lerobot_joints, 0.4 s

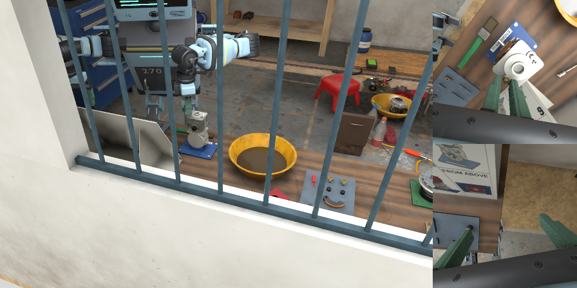R joints 140 54 -88 104 -76 103 -127, 495 -284 167, -1 -1 -100, 0 -100 1, 110. L joints 144 28 -96 81 107 -96 -26, 577 158 177, 1 0 -100, 98 18 1, 15. Torso joints 306. Base. Camera 1686 266 846, -80 0 -60, 0 100 -1
{"right_j1.pos": 139.8, "right_j2.pos": 53.6, "right_j3.pos": -87.8, "right_j4.pos": 104.4, "right_j5.pos": -76.1, "right_j6.pos": 103.0, "right_j7.pos": -127.5, "right_grip.pos": 100, "left_j1.pos": 143.8, "left_j2.pos": 28.3, "left_j3.pos": -96.1, "left_j4.pos": 81.4, "left_j5.pos": 106.7, "left_j6.pos": -96.2, "left_j7.pos": -26.3, "left_grip.pos": 14, "t1.pos": 305.7, "forward.pos": 0.0, "left.pos": 0.0, "turn_left.pos": 0.0}

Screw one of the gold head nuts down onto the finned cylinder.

{"right_j1.pos": 139.9, "right_j2.pos": 53.6, "right_j3.pos": -87.7, "right_j4.pos": 104.4, "right_j5.pos": -76.1, "right_j6.pos": 103.1, "right_j7.pos": -127.5, "right_grip.pos": 100, "left_j1.pos": 145.9, "left_j2.pos": 27.8, "left_j3.pos": -99.3, "left_j4.pos": 80.4, "left_j5.pos": 108.8, "left_j6.pos": -94.8, "left_j7.pos": 1.6, "left_grip.pos": 0, "t1.pos": 305.1, "forward.pos": 0.1, "left.pos": 0.0, "turn_left.pos": 0.0}
